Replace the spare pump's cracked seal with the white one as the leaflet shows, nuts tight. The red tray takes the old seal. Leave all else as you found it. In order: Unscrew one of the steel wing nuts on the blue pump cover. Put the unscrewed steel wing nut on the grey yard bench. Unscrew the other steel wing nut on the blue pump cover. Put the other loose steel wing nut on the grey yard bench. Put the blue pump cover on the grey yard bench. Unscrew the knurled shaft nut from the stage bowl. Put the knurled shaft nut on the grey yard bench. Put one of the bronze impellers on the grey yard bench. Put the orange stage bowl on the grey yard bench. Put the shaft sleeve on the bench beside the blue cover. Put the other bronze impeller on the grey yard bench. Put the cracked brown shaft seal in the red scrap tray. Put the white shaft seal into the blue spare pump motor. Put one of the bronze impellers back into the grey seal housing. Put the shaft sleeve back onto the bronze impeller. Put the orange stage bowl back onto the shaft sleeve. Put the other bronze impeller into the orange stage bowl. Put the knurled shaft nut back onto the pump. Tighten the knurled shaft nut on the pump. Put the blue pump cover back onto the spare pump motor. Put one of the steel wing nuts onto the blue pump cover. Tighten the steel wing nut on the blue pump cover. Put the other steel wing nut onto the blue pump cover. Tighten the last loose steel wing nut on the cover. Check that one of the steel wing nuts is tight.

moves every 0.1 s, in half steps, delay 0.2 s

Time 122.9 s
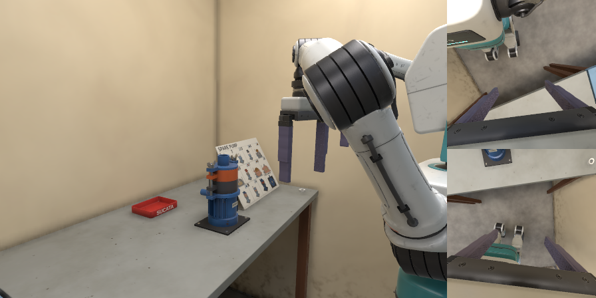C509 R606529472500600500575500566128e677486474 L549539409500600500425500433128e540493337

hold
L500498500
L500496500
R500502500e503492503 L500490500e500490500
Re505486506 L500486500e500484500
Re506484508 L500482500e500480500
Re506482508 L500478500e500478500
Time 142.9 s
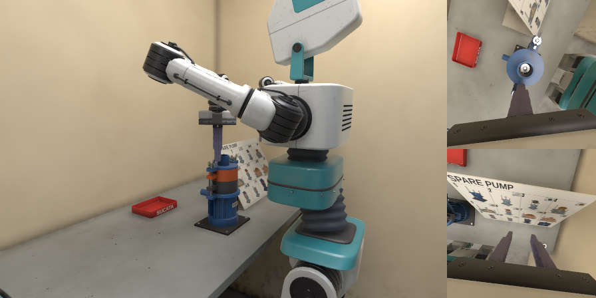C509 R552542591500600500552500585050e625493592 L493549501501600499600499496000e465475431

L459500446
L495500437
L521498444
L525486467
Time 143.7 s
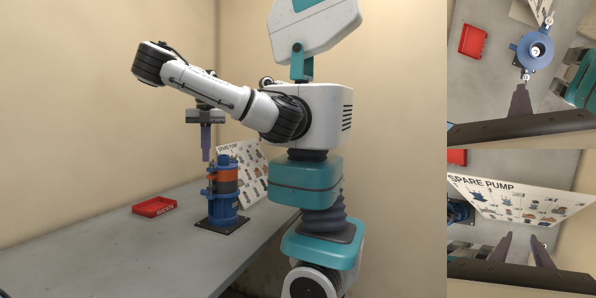C509 R552542591500600500552500585050e625493592 L488545488500600501600500496000e464475418

hold
L500500500
hold
hold
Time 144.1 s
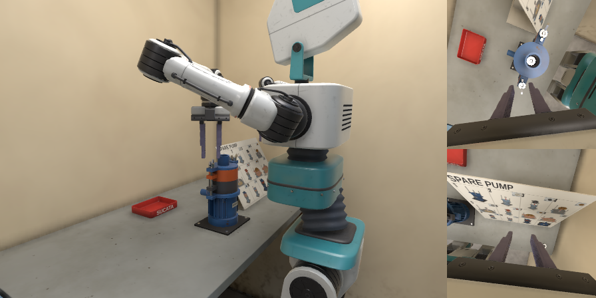C509 R552542591500600500552500585050e625493592 L492545493500600500600500496040e465474423

hold
L500506500500506500500
L500512500500512500500
L500518500500518500500
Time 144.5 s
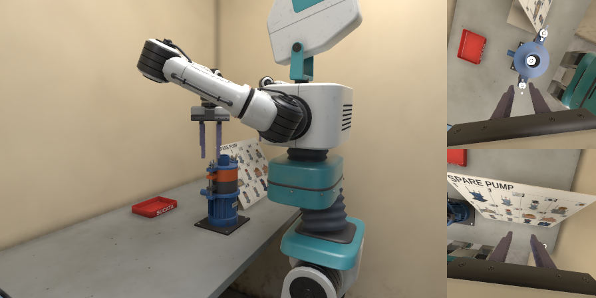C509 R552542591500600500552500585050e625493592 L492546493500600500600500494040e465474423

L498520501500522500500
L500518500500520500500
L500514500500514500500
L500510500500508500500
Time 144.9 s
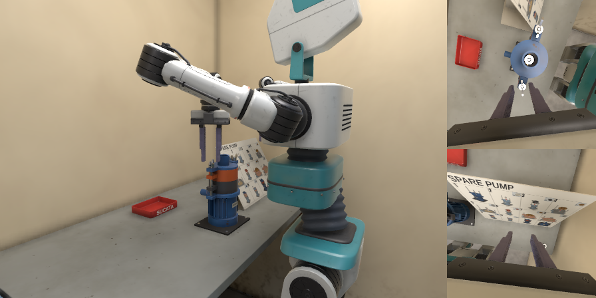C509 R552542591500600500552500585050e625493592 L492549493500600500598500480040e464477424

L500508500500502500460
L500506500
hold
hold
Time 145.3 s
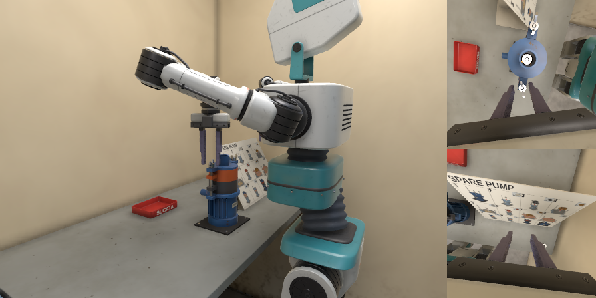C509 R552542591500600500552500585050e625493592 L492551493500600500597500477040e463478424

hold
hold
hold
hold
L496476501
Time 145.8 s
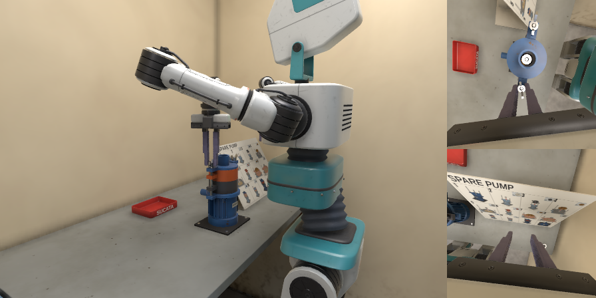C509 R552542591500600500552500585050e625493592 L492551493501600500597499476019e463478424

L496452501
L495444497
L496454485500502500500
L487482462500506500500
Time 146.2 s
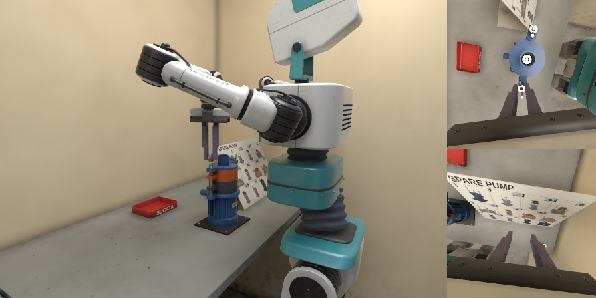C509 R552542591500600500552500585050e625493592 L491544493500600500597500477019e464475423

L479514440498510501500
L475550435500512500500e491530432
L476578439499514498500
L480592447497514500500
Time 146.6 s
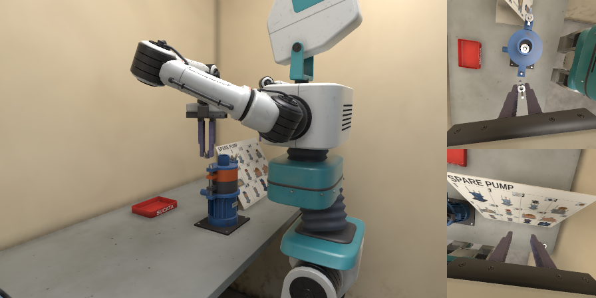C509 R552542591500600500552500585050e625493592 L487546482500600501596500470019e463478411

L482596453498514501500
L483598454500514500500
L484598451500512500500e500548453
L484598451500512500500e505542455
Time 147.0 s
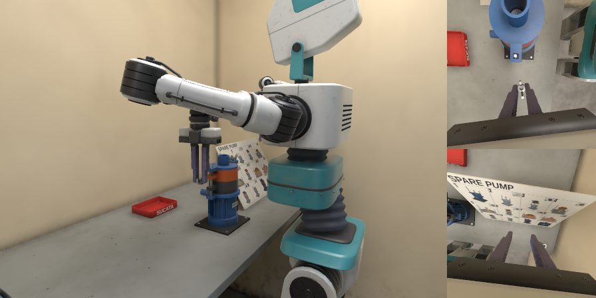C509 R552542591500600500552500585050e625493592 L483570470501600500591499459019e461490400

L482596453500514500500
L480596454501514502500
L482596456501512502500
L488594463500510500500
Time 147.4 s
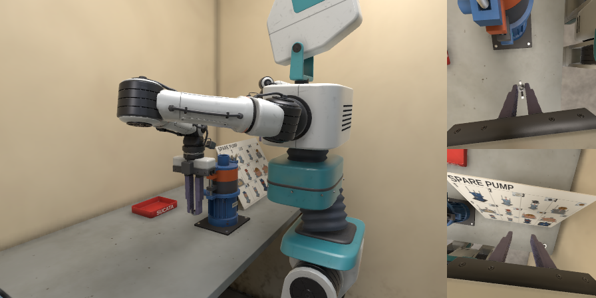C509 R552542591500600500552500585050e625493592 L479589461501600500587500451019e463501390

L491588474500506500500
L494566487501504502500
L497542497
L500522500e496502511
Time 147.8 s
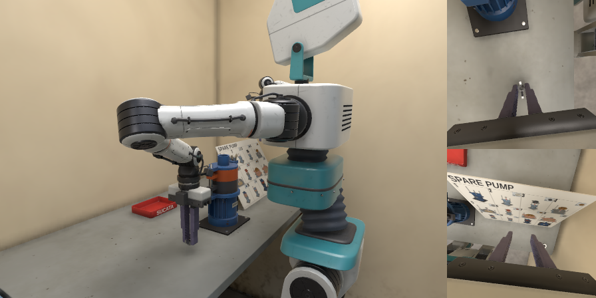C509 R552542591500600500552500585050e625493592 L477608455500600500584500446019e464509387

L500510500500500500520e498500507
L498504501e499502506
L500504500
hold
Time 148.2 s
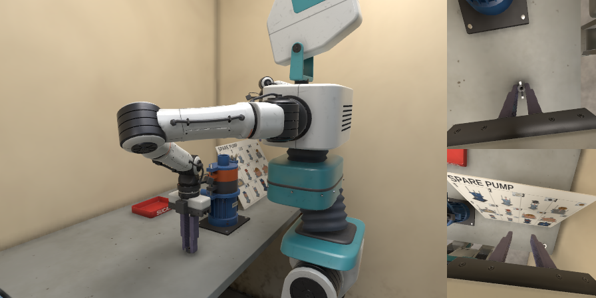C509 R552542591500600500552500585050e625493592 L477610455500600500584500446019e463510388

hold
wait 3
L500474500
L500446500498498501460
L504422507
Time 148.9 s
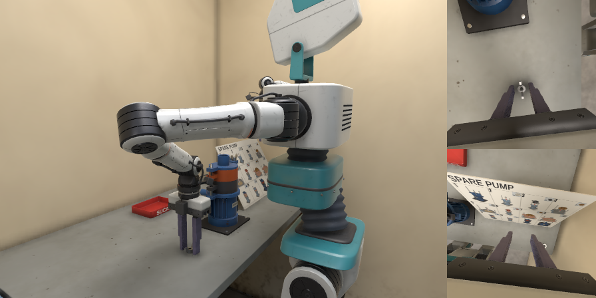C509 R552542591500600500552500585050e625493592 L477610455500600500584500446039e463509388

L507408518500496500500
L512406531499490498500e494456518
L518410544499484498500e487454541
L520410553499484498500e486454553
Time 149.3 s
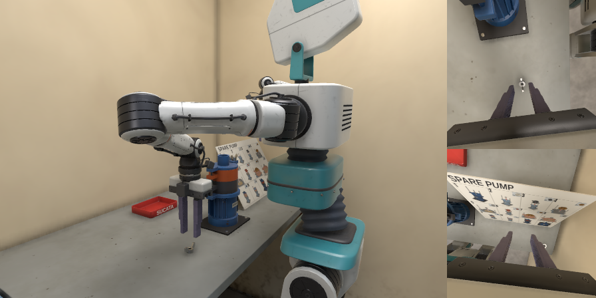C509 R552542591500600500552500585050e625493592 L479590458500600500586500450012e464502388

L520412553499484498500e489454553
L520412553500484500500e493454555
L522412552500484500500e497452554
L522412552500482500500e502450553
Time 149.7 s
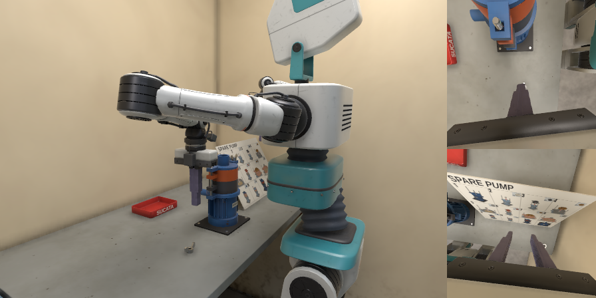C509 R552542591500600500552500585050e625493592 L483570470500600500592500461000e461491399

L521414555500482500500e506450555
L522418559500484500500e509450562
L526424567500484500500e513450567
L528434575502482499500
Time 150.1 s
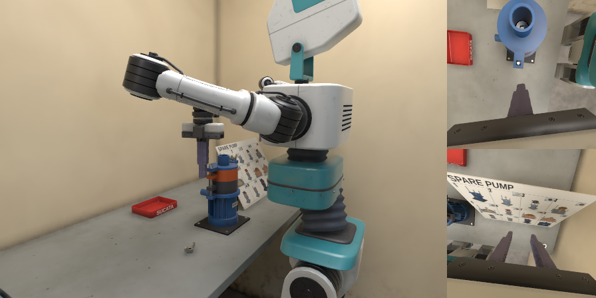C509 R552542591500600500552500585050e625493592 L488551482499600500596501473000e462480412

L531448583502480499500
L535462590500482500500
L536474595500482500500
L538486598502482499500
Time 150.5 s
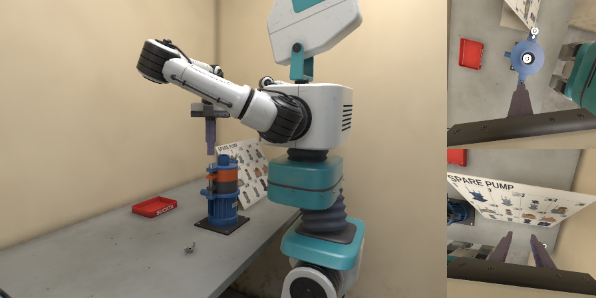C509 R552542591500600500552500585050e625493592 L495539500500600499599500487000e467472431

L537498596503484500500
L535506590503486500500e541494582
L530516578503486500500
L520536553
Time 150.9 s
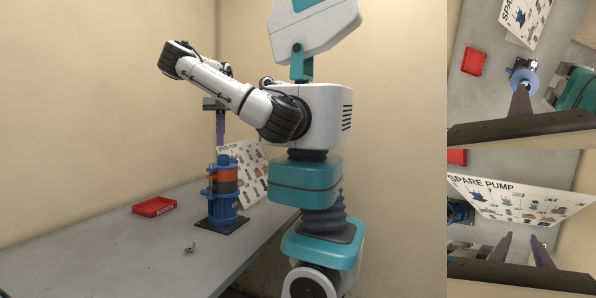C509 R552542591500600500552500585050e625493592 L502537518500600499600500498000e475470451

L507554528501496502500
L500552513
L500540503
L500522500502500499500
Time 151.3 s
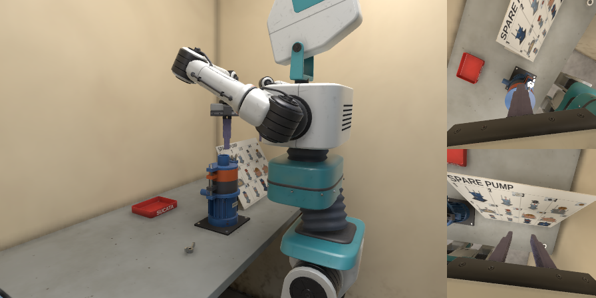C509 R552542591500600500552500585050e625493592 L506546528500600499600500504000e478474459

hold
hold
hold
L500498469
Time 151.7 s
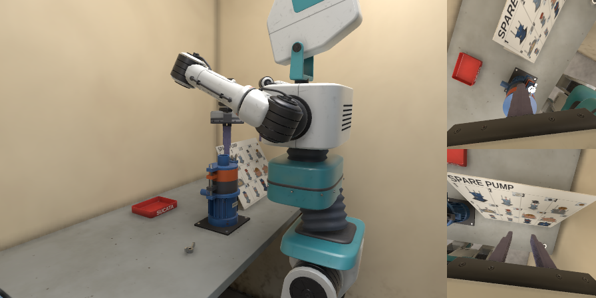C509 R552542591500600500552500585050e625493592 L506550529500600500600500504000e478475459

L507498442
L531498446
L556500470
L567500502
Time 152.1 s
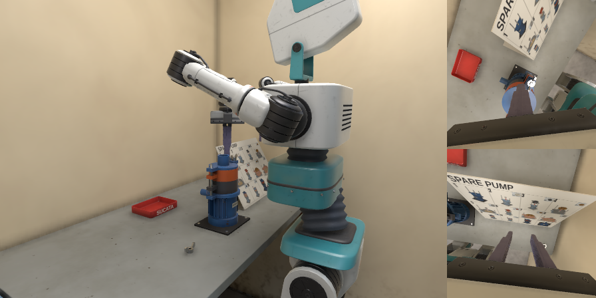C509 R552542591500600500552500585050e625493592 L507549521500600500600500505000e475473453

L561500530
L536500556
L504500569
L471500560
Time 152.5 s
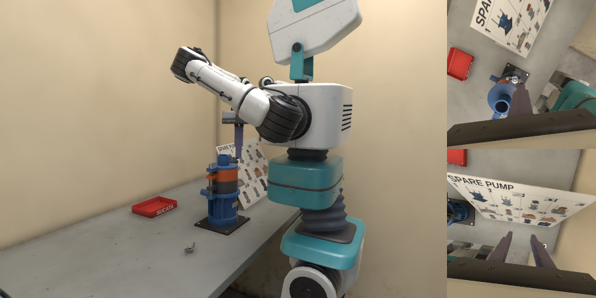C509 R552542591500600500552500585050e625493592 L520549523500600500600500504000e481472462

L444500538
L431500504
L434500473
L460500448
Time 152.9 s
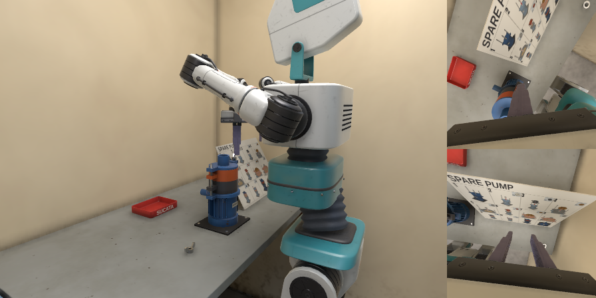C509 R552542591500600500552500585050e625493592 L513549534501600499600499504000e481476464

L490500434e473480445
L522498438
L551498455
L568500488
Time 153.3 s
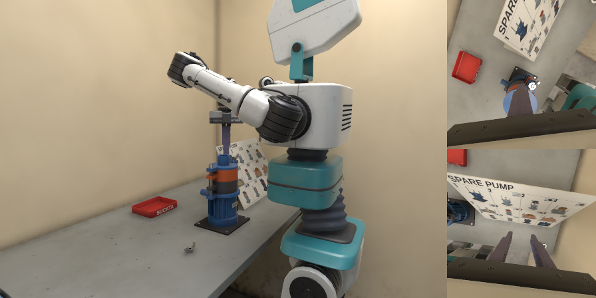C509 R552542591500600500552500585050e625493592 L506549522500600501600500505000e475473453

L566500521
L546500547
L518498566
L483500565
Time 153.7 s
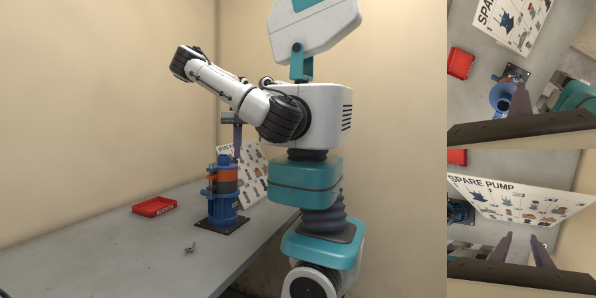C509 R552542591500600500552500585050e625493592 L519549522500600500600500504000e481471460

L454500551
L434500518
L430500487
L447500458
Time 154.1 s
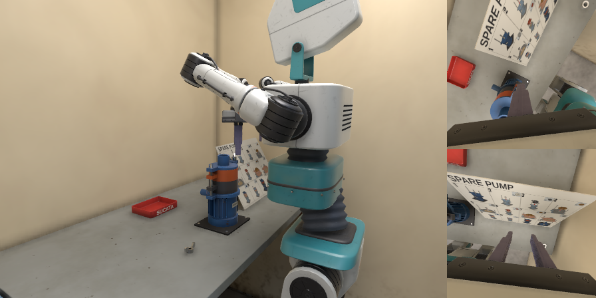C509 R552542591500600500552500585050e625493592 L512549533501600499600499504000e482475465

L475500438
L511498434
L540498444
L562500475
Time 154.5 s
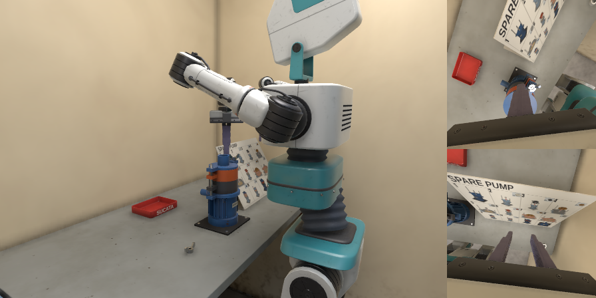C509 R552542591500600500552500585050e625493592 L506549522500600501600500504000e475474454

L569500506
L556500537e539494551
L531500560
L496500565
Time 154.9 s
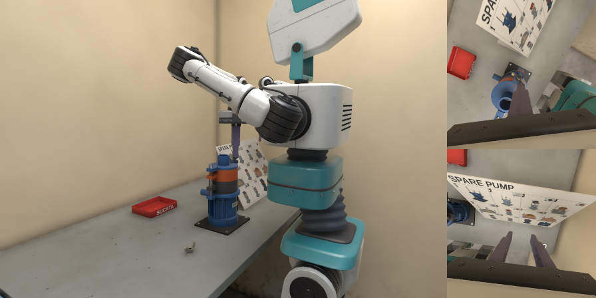C509 R552542591500600500552500585050e625493592 L519549522500600500600500504000e480471459

L466500559
L441500532
L430500500
L439500467
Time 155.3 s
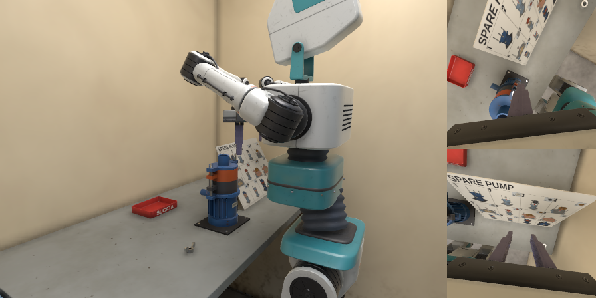C509 R552542591500600500552500585050e625493592 L516549533501600499600499504000e483475465

L464500444
L499498439
L525496446
L527486467
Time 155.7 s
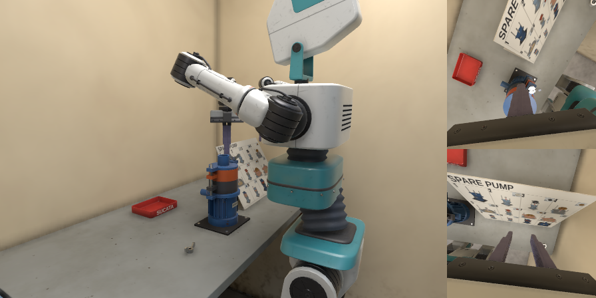C509 R552542591500600500552500585050e625493592 L505549526500600501600500504000e476474455

L515476493498500501540
L515482524
L523494544
L518500532
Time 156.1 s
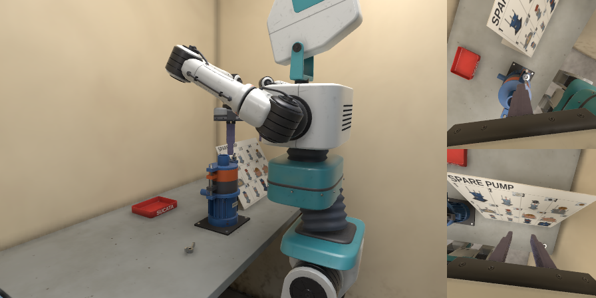C509 R552542591500600500552500585050e625493592 L510545521499600500600501505000e477471455

L507500512
L498500501502500499500
hold
L500500500
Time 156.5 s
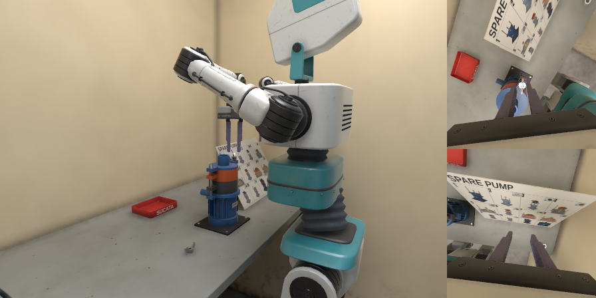C509 R552542591500600500552500585050e625493592 L513545526500600500600500504040e479472459

hold
hold
hold
L500512500500506500500
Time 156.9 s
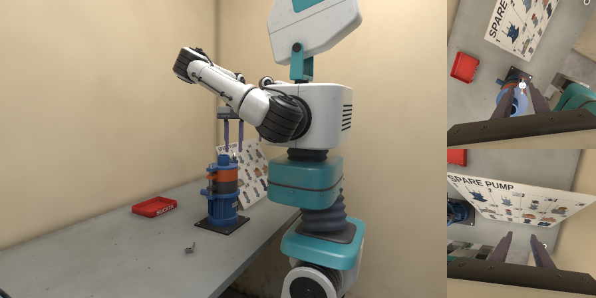C509 R552542591500600500552500585050e625493592 L513545526500600500600500504040e479472459

L500522500500510500500
L500524500500510500500
L500522500500508500500
L500516500500506500500
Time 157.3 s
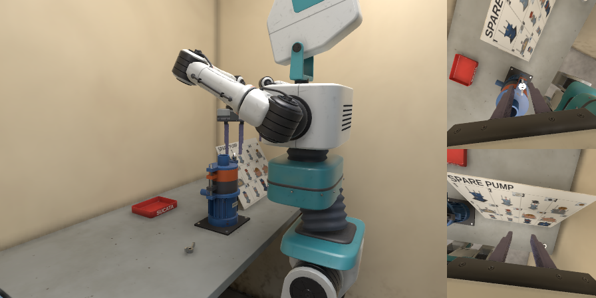C509 R552542591500600500552500585050e625493592 L513549526500600500600500499040e479474460

L500510500500502500460
L500506500
L500504500
L500502500
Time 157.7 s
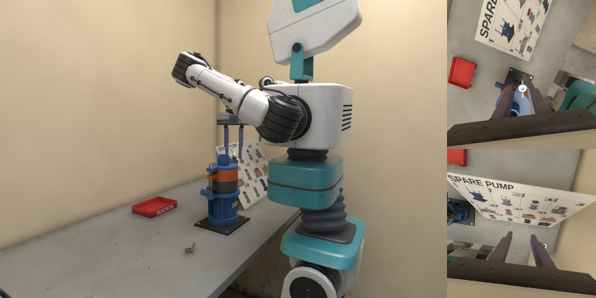C509 R552542591500600500552500585050e625493592 L513551526500600500600500497040e478475460

hold
hold
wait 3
L497476500
L493454498
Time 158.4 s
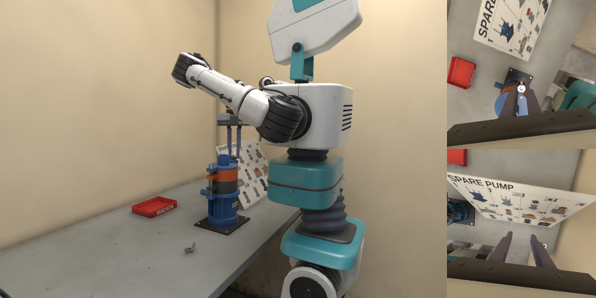C509 R552542591500600500552500585050e625493592 L513551526500600500600500496019e478475460

L481446490500504500500
L468452477500506500500e491478466
L447470461500510500500e475486448
L427490446500512500500
